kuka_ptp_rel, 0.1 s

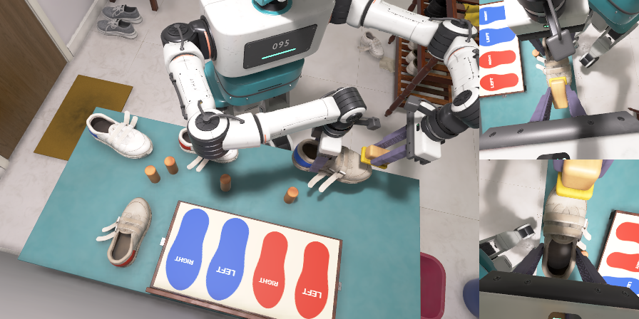R joints 100 8 -88 92 -80 93 -151, 403 31 161, 0 0 -100, 82 -57 0, 76. L joints 100 34 -79 77 112 -104 -74, 486 146 245, -17 -24 -96, -82 57 0, 33. Torso joints 302. Base. Camera 658 -341 961, -37 18 -91, 37 93 3

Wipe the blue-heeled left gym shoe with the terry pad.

R: PTP_REL {A1 0.00, A2 -0.15, A3 0.01, A4 -0.12, A5 0.00, A6 -0.02, A7 0.03}
R: GRIP(66.4)
L: PTP_REL {A1 0.00, A2 0.05, A3 0.01, A4 -0.01, A5 -0.01, A6 -0.06, A7 -0.05}
L: GRIP(0.0)
SET_base({forward 0.0, left 0.0, turn_left 0.06})
